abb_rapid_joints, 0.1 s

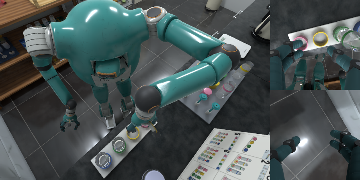R joints -18 24 -21 92 149 44 -36, 148 -386 465, 35 -37 -86, -15 -93 34, 61, tips 0 -39 145, 12 39 146, -12 39 146. L joints 109 48 -73 108 -83 89 3, 431 46 966, 2 -1 -100, 16 -99 1, 49, tips 0 34 146, 12 -33 147, -12 -32 147. Torso joints 440. Base. Camera 576 -50 1536, -48 19 -86, 33 94 3
T_ROB_R: MoveAbsJ [-18.1,24.2,-21.0,91.9,148.6,44.5,-36.3], vmax, fine, tool0;
T_ROB_R: g_MoveTo 61.1;
T_ROB_R: Set_thumb [0.0,-39.5,145.5];
T_ROB_R: Set_index [11.5,38.7,146.1];
T_ROB_R: Set_middle [-11.5,38.7,146.1];
T_ROB_L: MoveAbsJ [108.6,48.1,-73.3,108.2,-82.5,89.3,2.9], vmax, fine, tool0;
T_ROB_L: g_MoveTo 48.9;
T_ROB_L: Set_thumb [0.0,33.6,145.5];
T_ROB_L: Set_index [11.5,-32.7,146.9];
T_ROB_L: Set_middle [-11.5,-32.2,146.9];
Set_torso [440.1];
Set_base [0.0,0.0,0.0];

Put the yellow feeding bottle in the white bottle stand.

T_ROB_R: MoveAbsJ [-18.2,24.3,-21.0,92.3,148.7,44.7,-36.4], vmax, fine, tool0;
T_ROB_R: g_MoveTo 60.9;
T_ROB_R: Set_thumb [0.0,-39.3,145.1];
T_ROB_R: Set_index [11.5,39.0,146.1];
T_ROB_R: Set_middle [-11.5,39.0,146.1];
T_ROB_L: MoveAbsJ [106.8,60.2,-73.2,116.7,-80.8,88.4,2.3], vmax, fine, tool0;
T_ROB_L: g_MoveTo 49.5;
T_ROB_L: Set_thumb [0.0,34.2,145.5];
T_ROB_L: Set_index [11.5,-32.9,146.9];
T_ROB_L: Set_middle [-11.5,-32.4,146.9];
Set_torso [438.8];
Set_base [-0.1,-0.1,0.0];
